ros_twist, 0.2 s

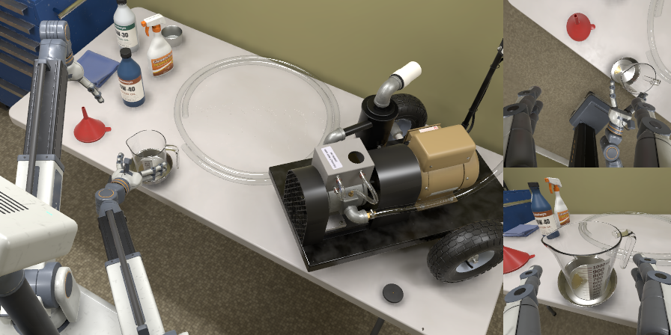R 623 332 129, 91 23 -35, 24 -97 -1, 126, tips 0 -76 146, 12 74 147, -12 74 147. L 580 515 356, 0 0 -100, 54 -84 0, 126, tips 0 75 145, 12 -74 147, -12 -74 147. Camera -203 -505 1554, 55 29 -79, 50 -86 4

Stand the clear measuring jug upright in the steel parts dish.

right_twist: {linear: {x: -0.137, y: -0.035, z: 0.129}, angular: {x: 0.00, y: 0.00, z: 0.00}}
right_gripper: {position: 0.126}
right_thumb: {thumb_x: 0.000, thumb_y: 0.000, thumb_z: 0.000}
right_index: {index_x: 0.000, index_y: 0.000, index_z: 0.000}
right_middle: {middle_x: 0.000, middle_y: 0.000, middle_z: 0.000}
left_twist: {linear: {x: 0.000, y: 0.000, z: 0.000}, angular: {x: 0.00, y: 0.00, z: 0.00}}
left_gripper: {position: 0.126}
left_thumb: {thumb_x: 0.000, thumb_y: 0.000, thumb_z: 0.000}
left_index: {index_x: 0.000, index_y: 0.000, index_z: 0.000}
left_middle: {middle_x: 0.000, middle_y: 0.000, middle_z: 0.000}
